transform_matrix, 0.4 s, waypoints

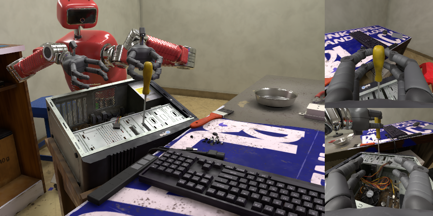R 584 411 867, 22 93 -31, 96 -27 -13, 70, tips 18 -43 146, 18 43 147, -18 43 147, -18 -43 147. L 653 651 919, 77 57 -27, 60 -80 4, 20, tips 19 17 146, 18 -18 145, -18 -17 146, -18 17 146. Camera 1417 1043 1104, -86 -39 -33, -41 91 -2
right matrix: 0.201 0.955 0.217 0.584 0.269 -0.267 0.925 0.411 0.942 -0.128 -0.311 0.867; gripper: 0.070; thumb: 0.018 -0.043 0.146; index: 0.018 0.043 0.147; middle: -0.018 0.043 0.147; ring: -0.018 -0.043 0.147
left matrix: 0.189 0.604 0.774 0.653 0.193 -0.796 0.574 0.651 0.963 0.041 -0.267 0.919; gripper: 0.020; thumb: 0.019 0.017 0.146; index: 0.018 -0.018 0.145; middle: -0.018 -0.017 0.146; ring: -0.018 0.017 0.146

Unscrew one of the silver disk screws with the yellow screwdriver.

right matrix: 0.202 0.955 0.217 0.584 0.270 -0.267 0.925 0.411 0.942 -0.128 -0.312 0.866; gripper: 0.071; thumb: 0.018 -0.044 0.147
left matrix: 0.204 0.503 0.840 0.654 0.197 -0.862 0.468 0.652 0.959 0.071 -0.275 0.922; gripper: 0.005; thumb: 0.019 -0.009 0.132; index: 0.019 0.019 0.124; middle: -0.017 0.021 0.123; ring: -0.017 -0.020 0.124
